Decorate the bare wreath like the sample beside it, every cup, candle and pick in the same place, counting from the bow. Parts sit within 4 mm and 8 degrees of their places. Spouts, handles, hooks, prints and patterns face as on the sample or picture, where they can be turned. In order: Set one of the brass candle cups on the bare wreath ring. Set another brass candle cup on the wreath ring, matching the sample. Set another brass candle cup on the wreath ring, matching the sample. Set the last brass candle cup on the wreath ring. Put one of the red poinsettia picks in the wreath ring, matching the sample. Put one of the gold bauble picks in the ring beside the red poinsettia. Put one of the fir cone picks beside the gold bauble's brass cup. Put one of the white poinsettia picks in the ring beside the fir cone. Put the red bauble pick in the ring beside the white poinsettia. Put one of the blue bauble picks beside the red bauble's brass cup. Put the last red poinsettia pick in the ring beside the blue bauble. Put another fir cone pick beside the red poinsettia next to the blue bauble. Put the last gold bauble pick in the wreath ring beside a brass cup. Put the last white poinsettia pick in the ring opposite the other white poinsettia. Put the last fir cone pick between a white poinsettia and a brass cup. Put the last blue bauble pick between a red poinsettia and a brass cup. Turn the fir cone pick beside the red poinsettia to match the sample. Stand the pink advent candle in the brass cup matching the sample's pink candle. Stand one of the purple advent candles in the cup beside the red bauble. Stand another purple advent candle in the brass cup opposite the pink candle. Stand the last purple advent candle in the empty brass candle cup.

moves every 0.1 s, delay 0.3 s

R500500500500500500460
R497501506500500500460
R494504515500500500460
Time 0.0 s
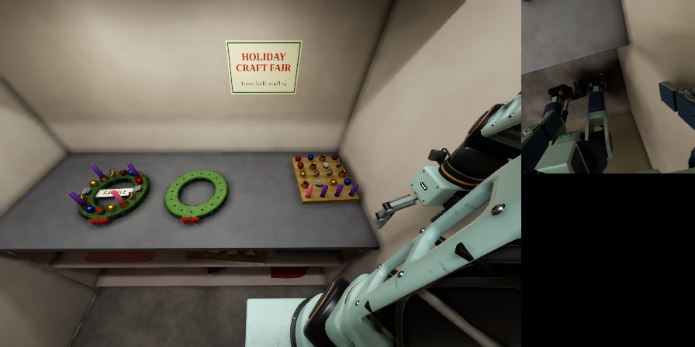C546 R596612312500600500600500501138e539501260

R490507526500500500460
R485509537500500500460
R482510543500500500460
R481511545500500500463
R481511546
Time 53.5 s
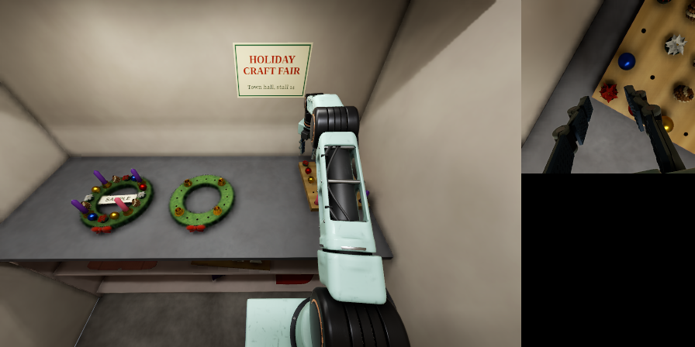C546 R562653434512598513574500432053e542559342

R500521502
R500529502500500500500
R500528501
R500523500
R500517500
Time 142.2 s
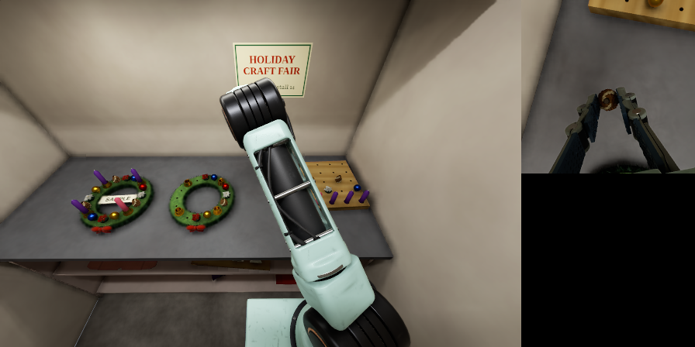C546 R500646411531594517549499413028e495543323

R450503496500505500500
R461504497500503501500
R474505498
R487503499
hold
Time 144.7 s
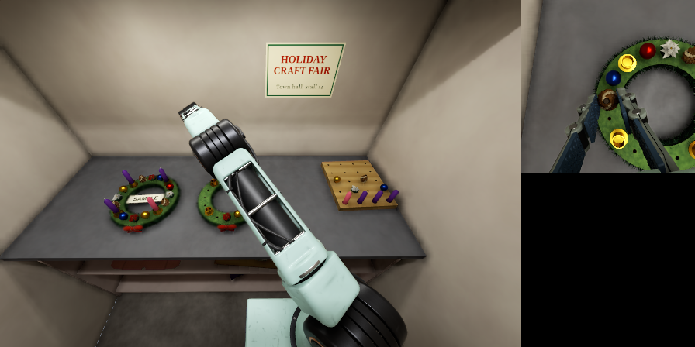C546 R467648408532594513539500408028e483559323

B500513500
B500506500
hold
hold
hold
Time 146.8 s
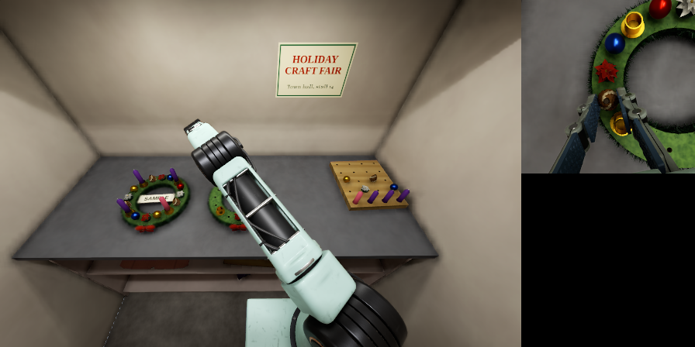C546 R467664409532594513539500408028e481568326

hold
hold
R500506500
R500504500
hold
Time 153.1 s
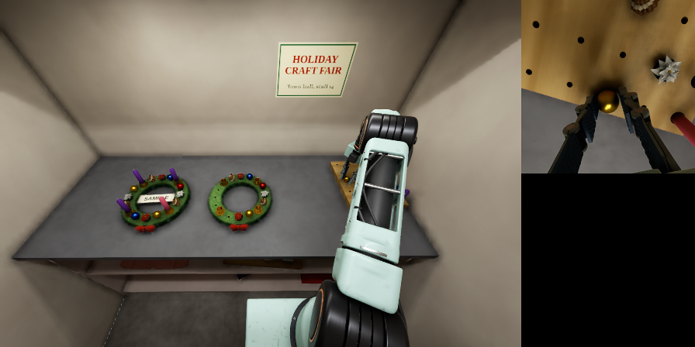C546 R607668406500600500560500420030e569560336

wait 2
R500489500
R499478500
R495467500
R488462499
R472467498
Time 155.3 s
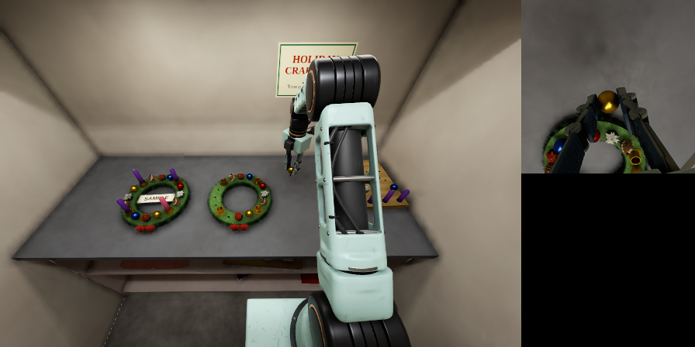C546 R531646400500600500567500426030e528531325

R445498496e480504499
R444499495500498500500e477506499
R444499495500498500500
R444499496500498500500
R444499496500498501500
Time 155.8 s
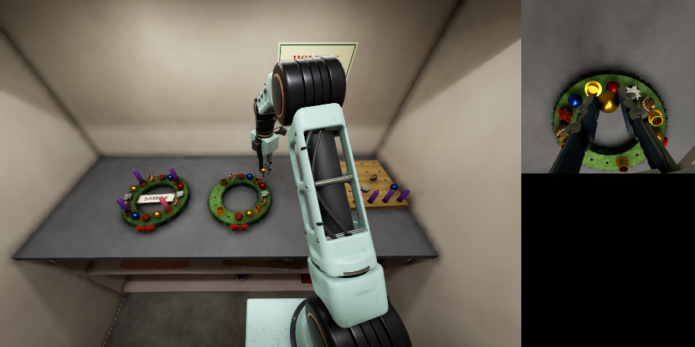C546 R501645397500600500569500428030e515532323

R444499495500498501500
R445500495500498501500
R449500496
R459501497500499500500
R472501498
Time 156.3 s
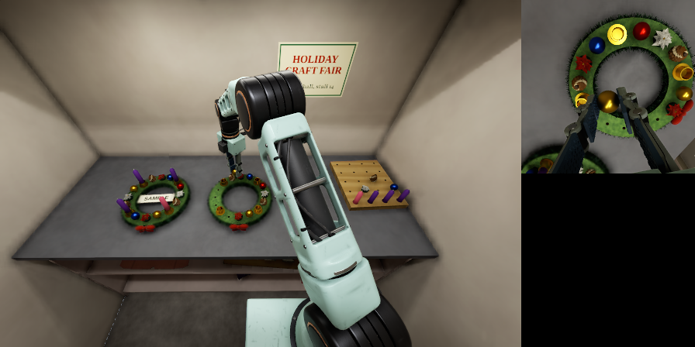C546 R470645395500600500572500430030e501539323

R486500499
hold
R500500500
hold
R500502500
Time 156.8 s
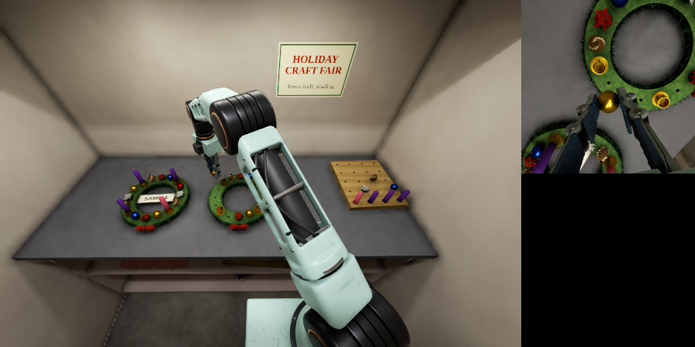C546 R454645394500600500573499431030e495544323

R500511499
R500521499
R499531499
R500534499
R500528500
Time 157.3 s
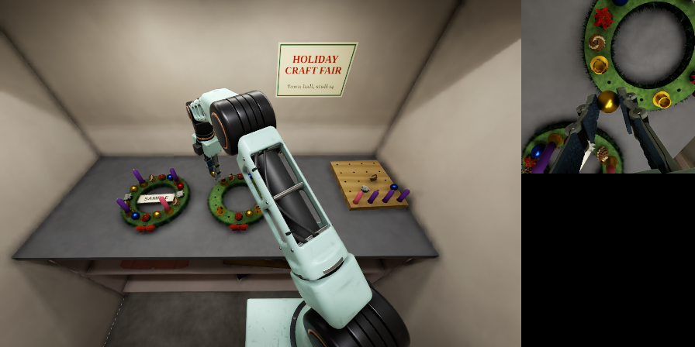C546 R454648394500600499573500431030e494546324

R500519500
R500513500
R500511500
R500507501
hold
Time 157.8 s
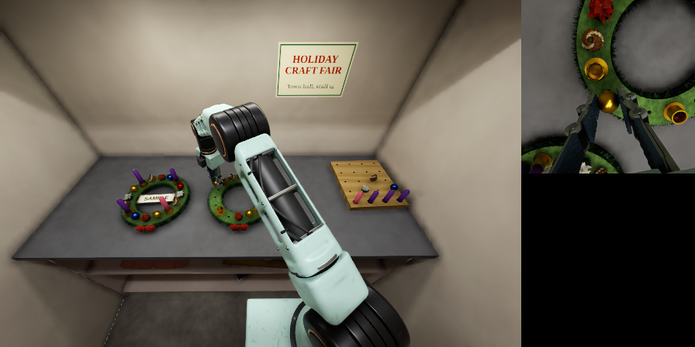C546 R454662393500600499573499431030e492552326

hold
R500507501
R500512501
R500514501
R500513501
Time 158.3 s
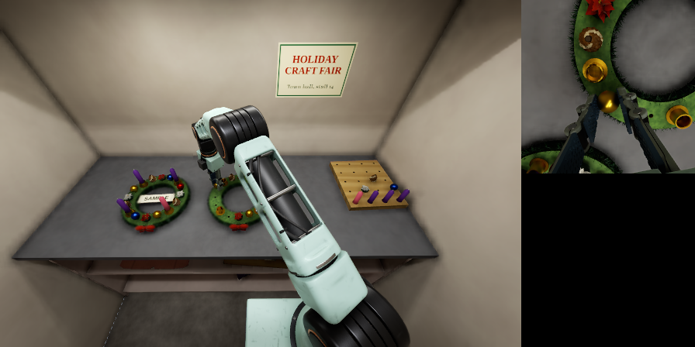C546 R453664394500600499573499431030e492553327

hold
hold
R500506501
R500505501
R500504501
hold
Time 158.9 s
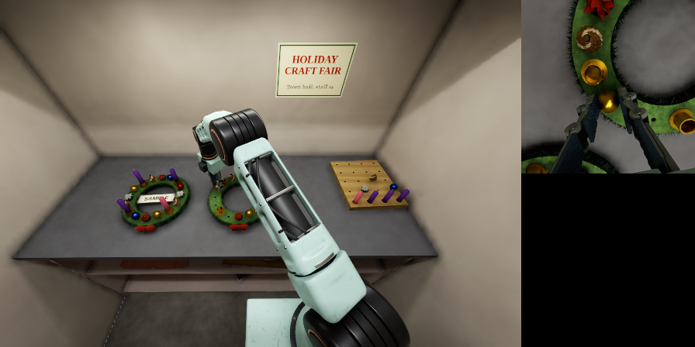C546 R453667394500600500573500431030e491555328

hold
R500503501500500500523
R500501501
hold
hold
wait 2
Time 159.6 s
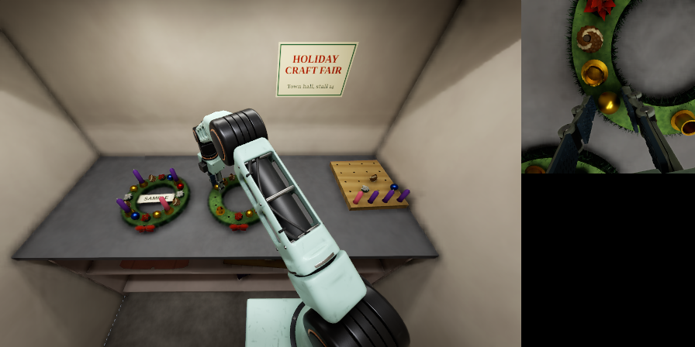C546 R454667393500600499573499431053e492555327

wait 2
R500490500
R501479500
R504468500
R510463500
R526467499
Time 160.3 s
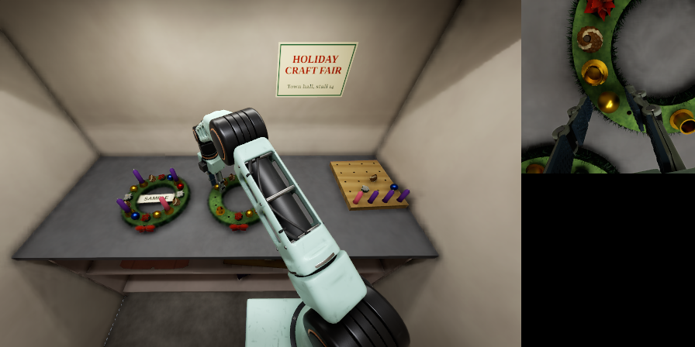C546 R454664393500600500573500431053e492552326

R541476499
R550487500
R553494500500499500500
R554498500
R553498499
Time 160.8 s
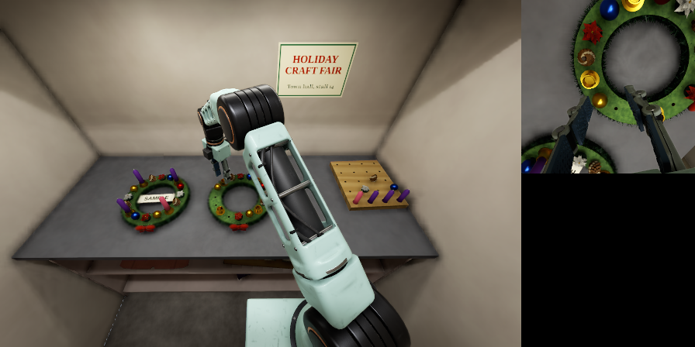C546 R467648393500600500573500431053e502538323

R554499499
R554499500
R554498500
R553498499
R554498500500499499500
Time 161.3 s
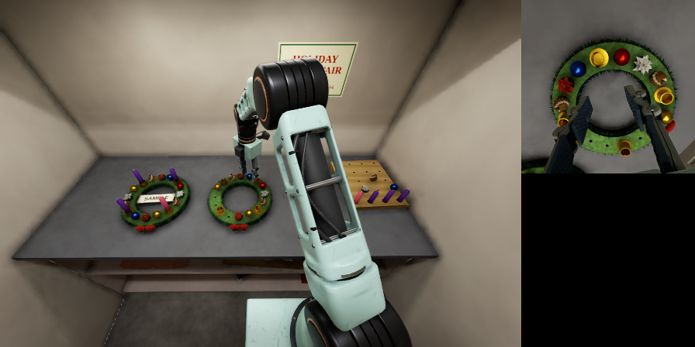C546 R497647393500600500573500432053e517529321

R555499500
R555499499
R554498499
R554498499
R553499500
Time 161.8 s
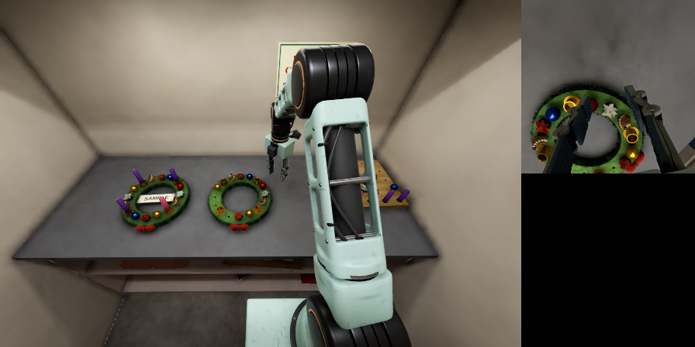C546 R526646392500600500574500433053e530526320

R554499500500499500500
R554499499
R554498499
R554498499
R554499500
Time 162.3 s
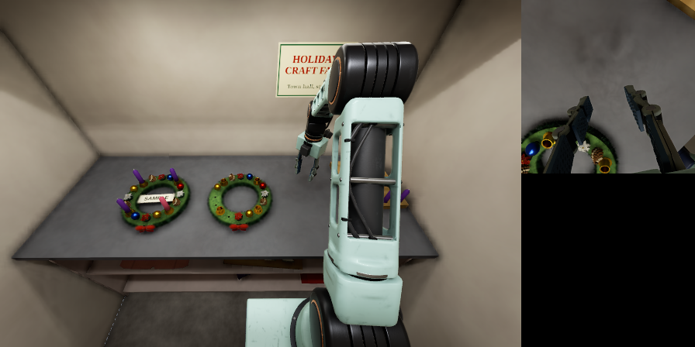C546 R556646392500600500575500433053e544526321

R555499499
R555499500
R554498499500499499500
R553499499
R553499499
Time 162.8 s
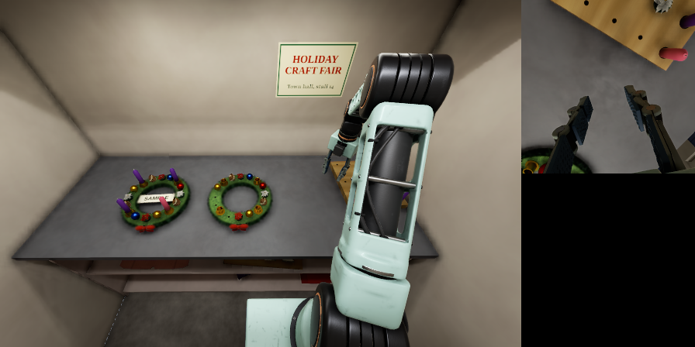C546 R586645392500600500575500433053e558531322

R553500500
R550501500
R539503499
R526504499
R513503500
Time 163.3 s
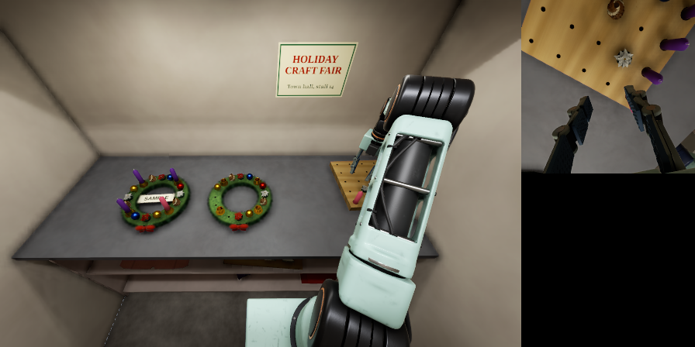C546 R615644391500600500575500434053e572541324

hold
hold
hold
R499509501
R499520501
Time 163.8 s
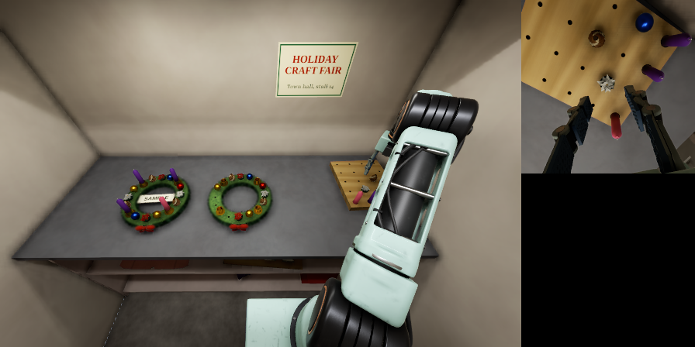C546 R624646391500600500575500434053e576545325

R499531501
R500538500
R500535500
R500528500
R500520500
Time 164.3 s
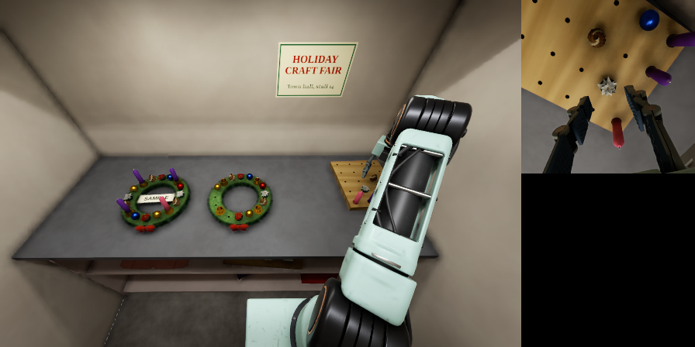C546 R624655391500600500575499434053e577550327

R500514500
R500508500
hold
hold
hold
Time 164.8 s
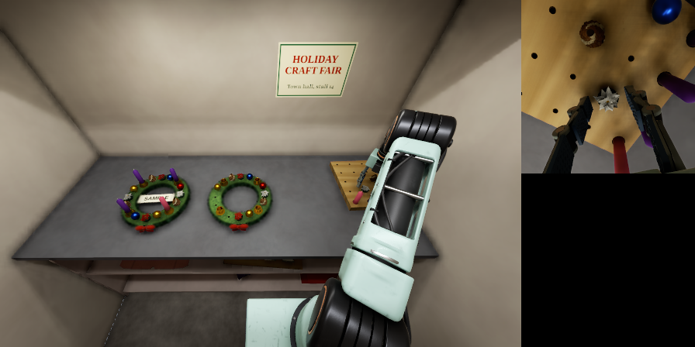C546 R624668391500600500575499434053e579556329

R500500500500499500478
hold
hold
hold
hold
hold
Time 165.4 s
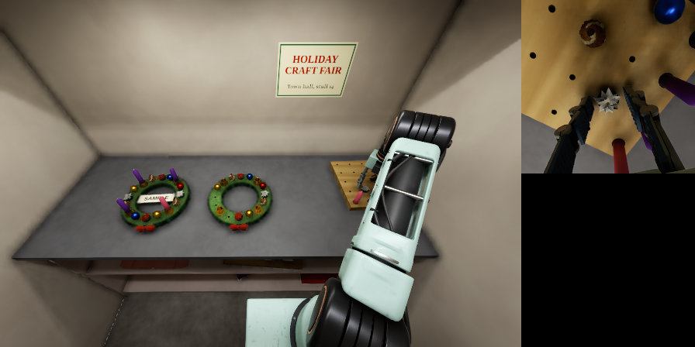C546 R624668391500600500576500435039e579555329

R500500500500500500492
hold
hold
hold
hold
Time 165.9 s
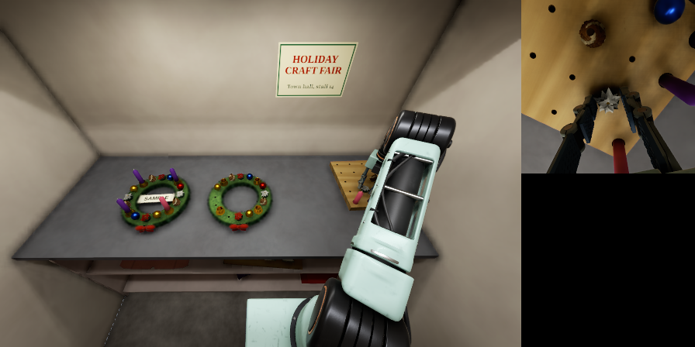C546 R624668391500600500576500435038e579555329

R500490500
R500479500
R499467500
R497461500
R492454500500498501500
R484453499499496501500
R471462498499494500500
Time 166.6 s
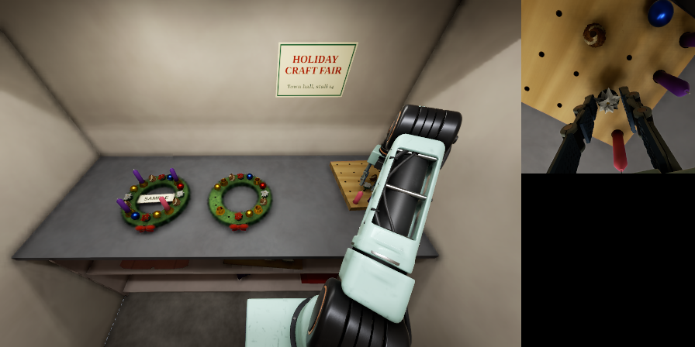C546 R624658391501600500576500435038e576548327

R458475498499493500500e479471488
R450488498500493500500
R448497497500494500500
R446502497499493501500
R446502498499493501500
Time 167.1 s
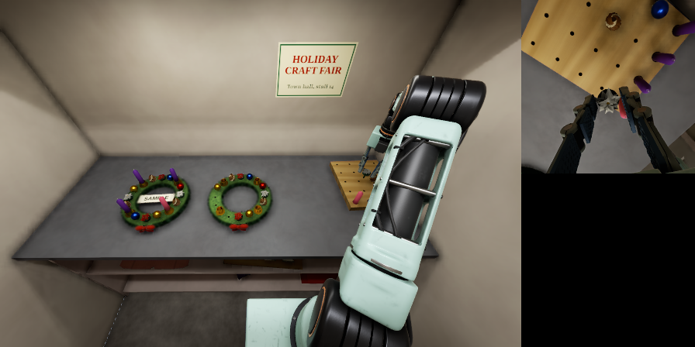C546 R609638391501600500582500442038e567533320

R446503498500493501500
R447503497500493500500
R446503497500493500500
R446502497500494500500
R446502497499493501500
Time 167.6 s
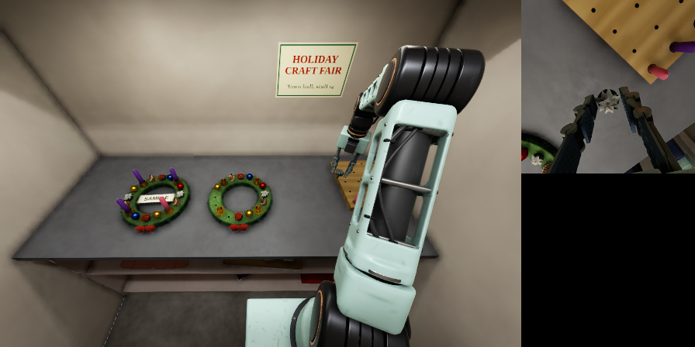C546 R579639389500600500588500453038e553525317

R446502497499493501500
R446503498500493500500
R447503498500493500500
R446503497500493501500
R446503497500493501500
